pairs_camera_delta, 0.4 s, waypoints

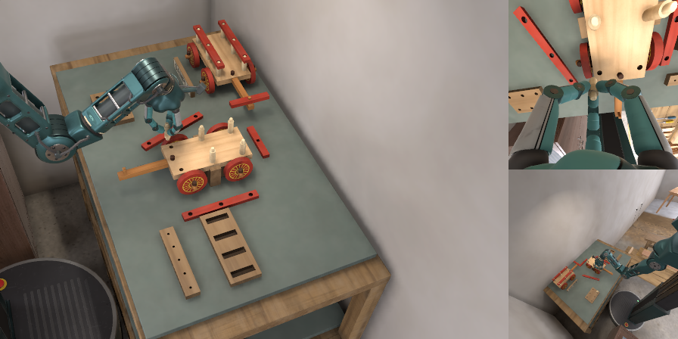R -227 -109 1507, -7 65 76, -26 72 -64, 10, tips 0 -14 152, 12 7 152, -11 6 152. Base. Camera 2040, 7 -65 -76

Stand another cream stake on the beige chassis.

position x=+10 y=+14 z=-2 rotation rx=-0.5 ry=+1.2 rz=+1.0 grip=-10 thumb thumb_x=+0 thumb_y=+10 thumb_z=-5 index index_x=-13 index_y=-8 index_z=-8 middle middle_x=+13 middle_y=-7 middle_z=-7 | base forward=+0 left=+0 turn_left=+0.0
